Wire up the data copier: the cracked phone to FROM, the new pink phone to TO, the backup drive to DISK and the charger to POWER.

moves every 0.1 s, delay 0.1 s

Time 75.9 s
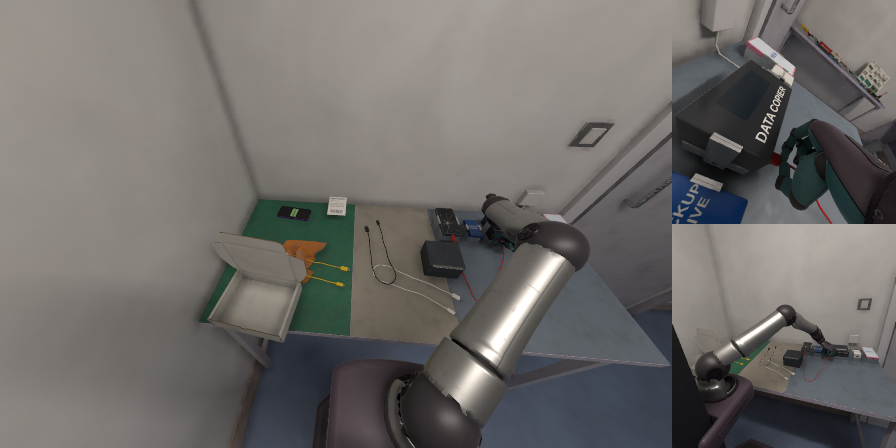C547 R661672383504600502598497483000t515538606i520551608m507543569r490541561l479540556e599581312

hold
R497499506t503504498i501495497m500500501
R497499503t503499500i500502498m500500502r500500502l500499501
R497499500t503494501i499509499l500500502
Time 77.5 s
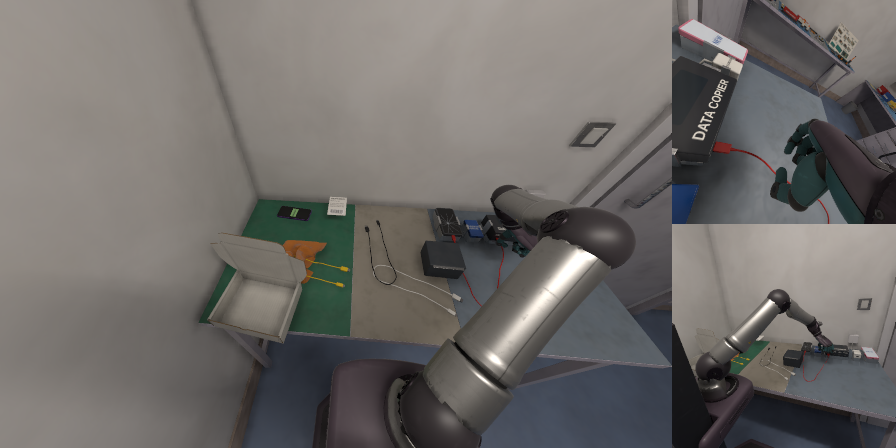C547 R651656365499600503587502450011t517528606i517565608m507543574r490540566l478539559e594564303

R469495451499537505500
R468496453499537506500
R467498455499537506500
R464500460500537506500
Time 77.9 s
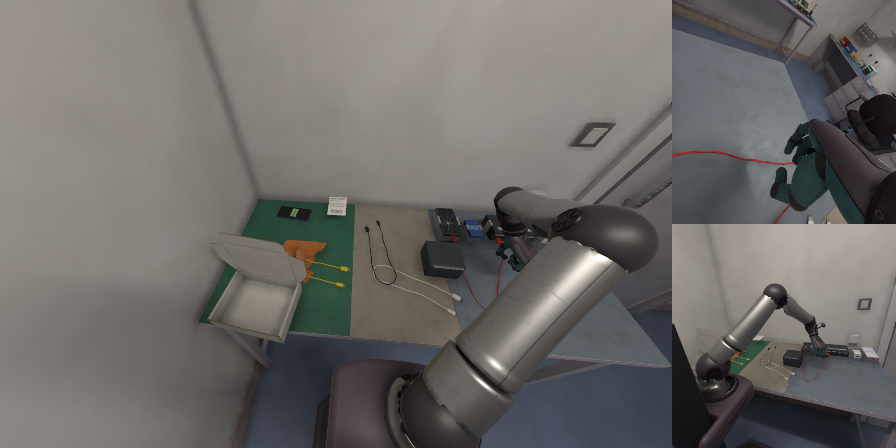C547 R641655350495600504560506420011t517528606i517565608m507543574r490540566l478539559e592559299

R462502464500537505500
R460504469501537505500
R458507474502537504500
R456510478502537504500
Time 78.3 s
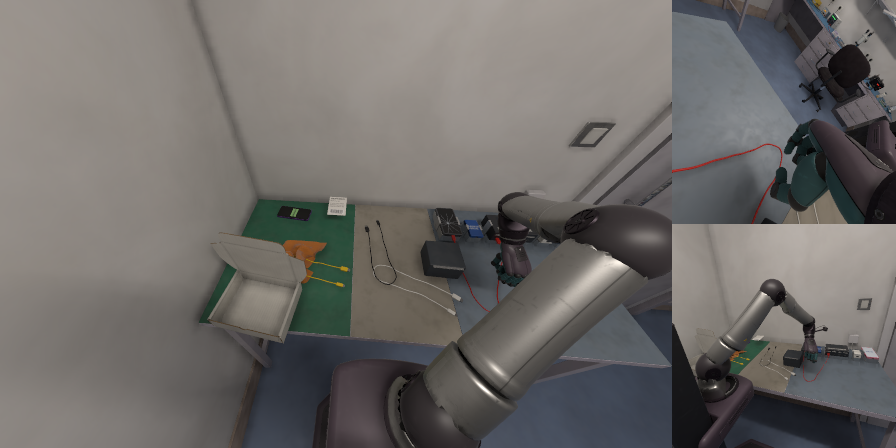C547 R629655339492599508523510403011t517528606i517565608m507543574r490540566l478539559e591555294

R453512483503537504500e506496485
R451514486503537504500e512499480
R450515488503537504500e517501475
R452516490503537504500e520503474
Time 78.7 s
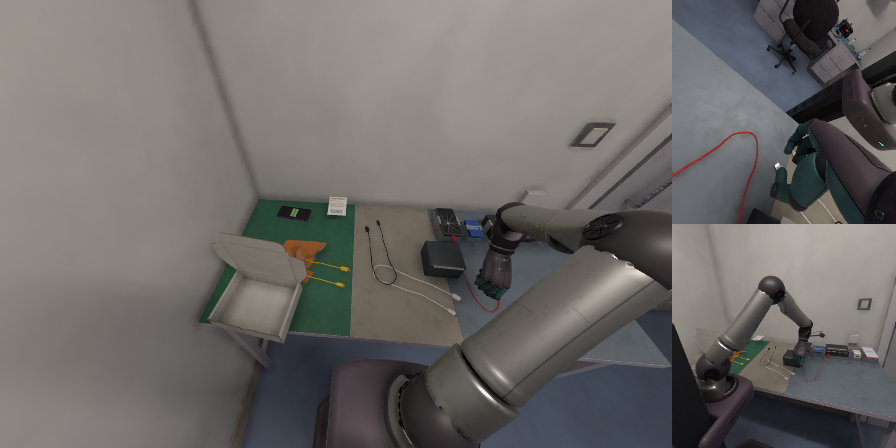C547 R614660334493599514482513403011t517528606i517565608m507543574r490540566l478540559e592553290

R455517493503535503500e522506474
R463520498502529503500e525513479
R473526504502519502500e529524487
R484530510e531532496
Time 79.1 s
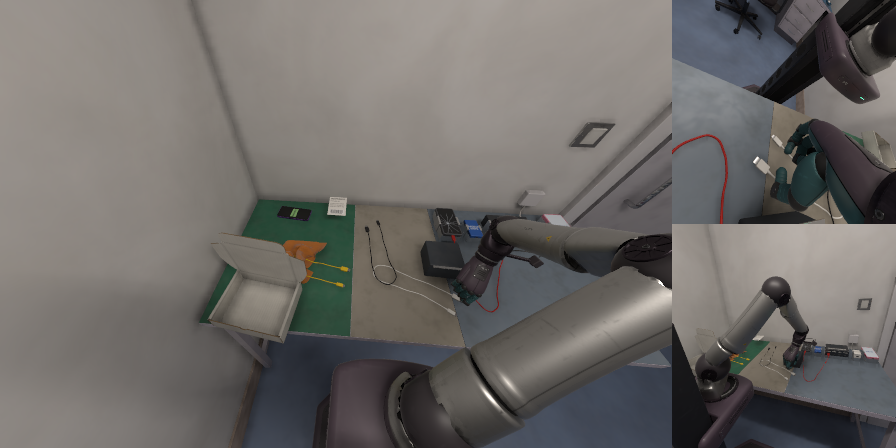C547 R601666333496598519448514416011t517528606i517565608m507543574r490540566l478539559e599555282

R492531512501504501500e530536502
R497525511e523530504
R499515507e514519503
hold
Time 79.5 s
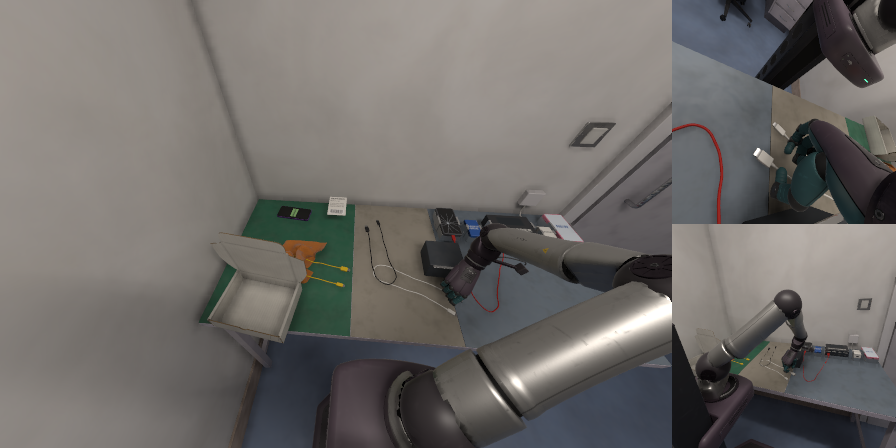C547 R598675336496598520443514419011t517528606i517565608m507543574r490540566l478539559e608565281

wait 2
R499500499
Rt500503500i500499500
R499504499498500501500t501506498i501494498m500500499r500500499l501500499
R499508499497500502500t500503500i500497500m500501500r500500501l501500500e508513503
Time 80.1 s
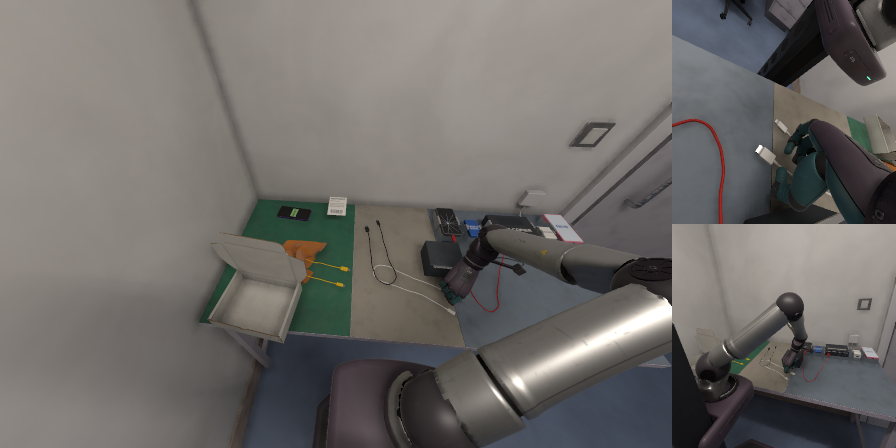C547 R598676337496598520443515419009t517529606i518565608m507543574r490540566l478540559e609567282

R499510500t500507497i501493497m500500499r500500499l501500499e511517502
R499509500t500499501i500501501m500500501r500500501l500500501e511517499
R499508500t500504498i501494498m500500499r500500499l500500499e510515498
R499507500t500497502i500503502m500500501r500500501l500500501e509514498
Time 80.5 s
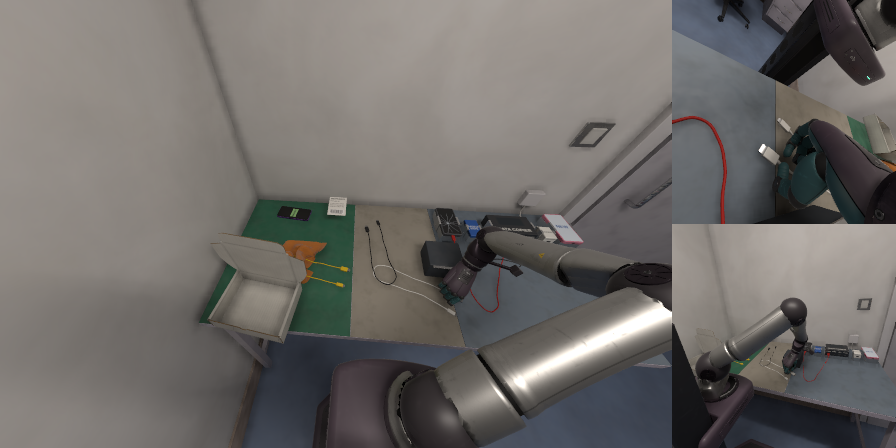C547 R598679337494598518443511419002t518534605i518560606m507543574r490540566l479539559e612571283

R499506500
Ri499504502
hold
Rt500505500i500496501
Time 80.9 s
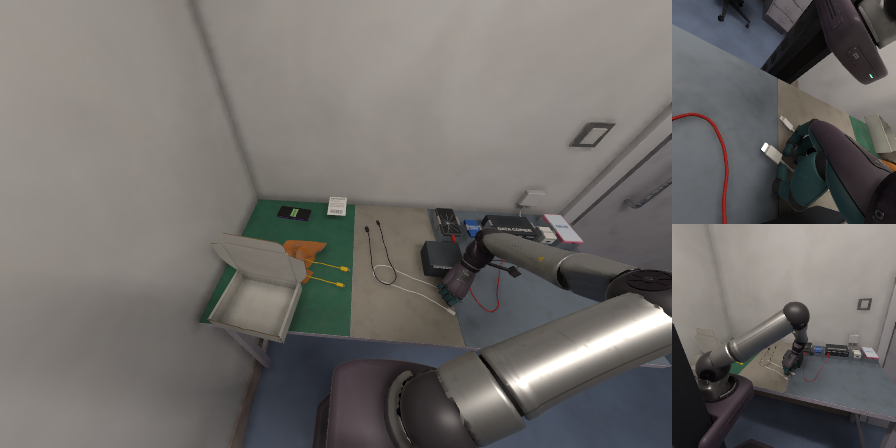C547 R598681337494598518443511419005t518532607i518561607m507543574r490540566l479539560e614575282

hold
Ri500496501
Ri501495501
Ri501495500
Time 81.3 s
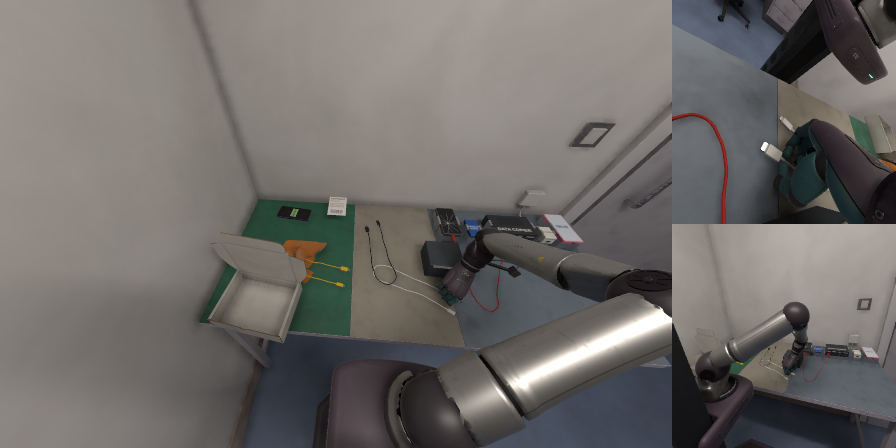C547 R598681337494598518443511419000t518537607i518557608m507543574r490540566l479539560e615575282

Rt500501500i501495500
Rt500502500i500496500
Rt500499499i499500500
Rt500504497i500496498m500500499r500500499l500500499
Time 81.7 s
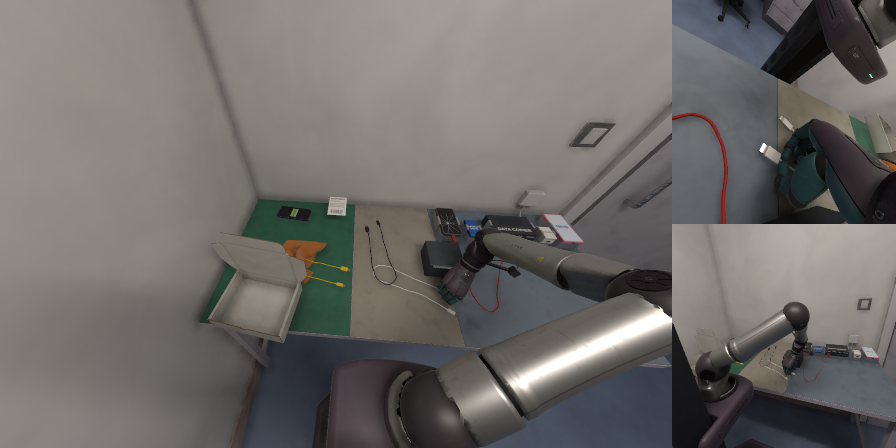C547 R598681337494598518443511419000t518538607i519552608m507543574r490540566l479539560e614575282

Ri501496498m500500498r500500498l500500498
R500501499
Rt501505498m500500498r500501498
Rt501506498i501495498r500501498l501500499
